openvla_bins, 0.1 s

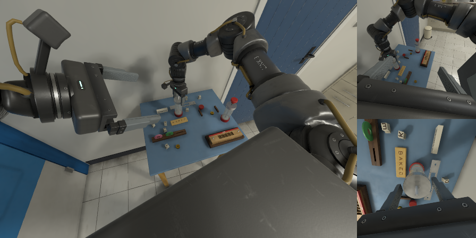R 1 -122 758, 0 60 80, -59 -64 48, 71. L -80 -49 261, 68 -13 72, 48 82 -31, 110. Camera 677, 0 -60 -80

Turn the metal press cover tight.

128 128 128 128 124 123 72 128 128 128 128 128 128 255
